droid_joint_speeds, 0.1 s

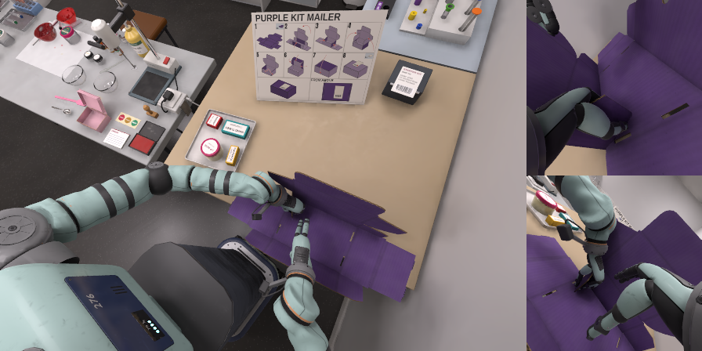R joints 13 54 -33 136 38 -68 57, 387 -162 937, 25 12 -96, 86 43 28, 81, tips 13 -11 103, 18 89 104, 3 93 105. L joints 51 12 -59 72 65 -57 10, 459 -87 815, 0 0 -100, -43 91 0, 0, tips 16 -30 104, 18 -41 105, 3 -40 104. Torso joints 305. Base. Camera 346 -177 1623, 17 29 -94, 62 -77 -13

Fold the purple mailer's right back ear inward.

[0.11, -0.28, 0.19, -0.40, -0.49, 0.69, -0.23, 0.00, 0.000, 0.000, 0.000, 0.000, 0.000, 0.000, 0.000, 0.000, 0.000, 0.00, 0.00, 0.00, -0.01, 0.01, 0.00, -0.01, 1.00, 0.000, 0.000, 0.000, 0.000, 0.000, 0.000, 0.000, 0.000, 0.000, 0.000, 0.000, 0.000, 0.00]
